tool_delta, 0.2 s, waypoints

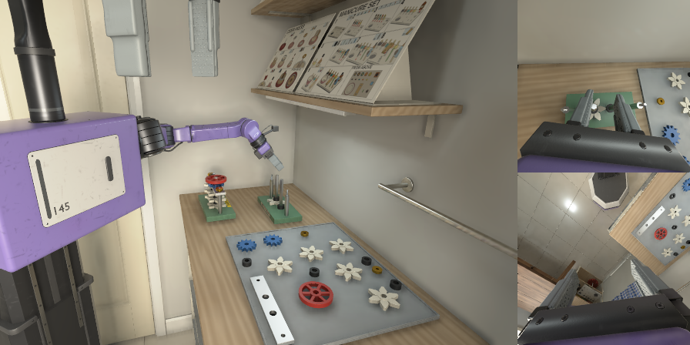R -80 -9 306, 0 100 0, 39 0 92, 94. L 90 367 1248, 64 76 4, 7 0 -100, 38. Base. Camera 572, 0 30 95, 100 -1 0

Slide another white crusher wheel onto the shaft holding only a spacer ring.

R500500500 L507560515487500515500 B500500500
